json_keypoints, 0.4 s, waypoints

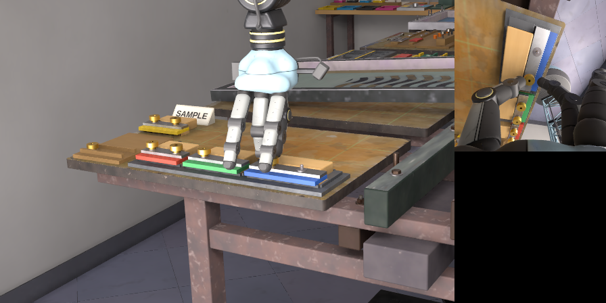R 648 -67 61, -1 -2 -100, -58 -81 2, 22, tips 0 -21 173, 30 119 162, 0 24 177, -30 119 161. Base. Camera 296 -1281 431, 21 94 -28, 97 -24 -6
{"arm": {"points": [649.7, -64.6, 180.7, 660.5, -49.4, 60.3, 635.8, -83.8, 61.1], "thumb": [0.0, -21.2, 173.3], "index": [30.3, 119.1, 162.0], "middle": [0.0, 24.4, 177.5], "ring": [-30.3, 119.2, 161.1]}, "base": [0.0, 0.0, 0.000]}

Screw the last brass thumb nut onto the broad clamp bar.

{"arm": {"points": [650.5, -63.6, 176.8, 664.6, -43.8, 56.2, 632.7, -88.1, 57.6], "thumb": [0.0, -29.8, 176.3], "index": [30.3, 122.9, 158.2], "middle": [0.0, 27.4, 178.5], "ring": [-30.3, 124.7, 156.9]}, "base": [0.1, 0.0, 0.000]}
